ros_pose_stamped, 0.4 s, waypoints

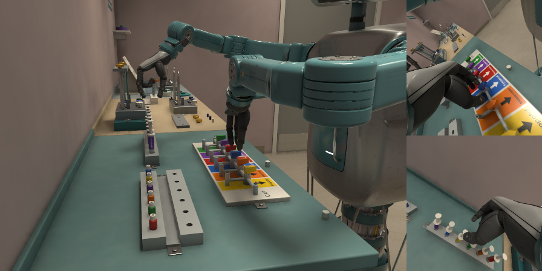R 632 -195 194, -2 24 -97, 100 10 0, 21, tips 15 22 124, 15 72 125, 6 44 74. L 401 23 91, 0 1 -100, -10 100 1, 28, tips 15 -25 124, 24 -68 125, 7 -68 125. Base. Camera 573 833 335, -10 -96 -26, -99 10 0
right_pose: {position: {x: 0.6321, y: -0.1953, z: 0.1942}, orientation: {x: -0.667, y: -0.735, z: -0.081, w: 0.090}}
right_gripper: {position: 0.0210}
right_thumb: {thumb_x: 0.0154, thumb_y: 0.0219, thumb_z: 0.1245}
right_index: {index_x: 0.0153, index_y: 0.0722, index_z: 0.1254}
right_middle: {middle_x: 0.0060, middle_y: 0.0437, middle_z: 0.0745}
left_pose: {position: {x: 0.4011, y: 0.0231, z: 0.0911}, orientation: {x: 0.050, y: -0.999, z: -0.004, w: 0.000}}
left_gripper: {position: 0.0277}
left_thumb: {thumb_x: 0.0152, thumb_y: -0.0254, thumb_z: 0.1243}
left_index: {index_x: 0.0239, index_y: -0.0683, index_z: 0.1254}
left_middle: {middle_x: 0.0066, middle_y: -0.0680, middle_z: 0.1253}
base: {forward: 0.0000, left: 0.0000, turn_left: 0.000}

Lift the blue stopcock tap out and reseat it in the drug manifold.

right_pose: {position: {x: 0.6317, y: -0.1951, z: 0.1936}, orientation: {x: -0.670, y: -0.733, z: -0.080, w: 0.088}}
right_gripper: {position: 0.0214}
right_thumb: {thumb_x: 0.0155, thumb_y: 0.0215, thumb_z: 0.1245}
right_index: {index_x: 0.0150, index_y: 0.0725, index_z: 0.1254}
right_middle: {middle_x: 0.0058, middle_y: 0.0438, middle_z: 0.0744}
left_pose: {position: {x: 0.4007, y: -0.0028, z: 0.0591}, orientation: {x: 0.049, y: -0.999, z: 0.002, w: 0.002}}
left_gripper: {position: 0.0279}
left_thumb: {thumb_x: 0.0154, thumb_y: -0.0254, thumb_z: 0.1243}
left_index: {index_x: 0.0240, index_y: -0.0690, index_z: 0.1252}
left_middle: {middle_x: 0.0065, middle_y: -0.0681, middle_z: 0.1253}
base: {forward: -0.0001, left: -0.0006, turn_left: 0.000}
